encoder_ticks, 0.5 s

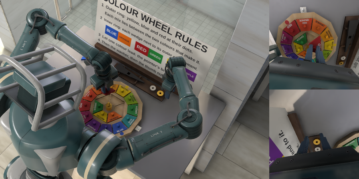R joints 98 36 -106 79 -82 80 -48, 544 -212 66, 0 0 -100, -100 1 0, 38. L joints 105 20 -101 112 -82 80 -17, 368 18 108, 5 0 -100, 95 -30 5, 12. Torso joints 357. Base. Camera -296 -528 1401, 47 28 -83, 56 -83 4
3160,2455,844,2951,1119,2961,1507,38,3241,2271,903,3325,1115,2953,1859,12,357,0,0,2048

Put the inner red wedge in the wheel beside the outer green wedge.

3160,2455,843,2950,1119,2961,1507,38,3202,2194,933,3277,1085,2946,1460,8,357,0,0,2048
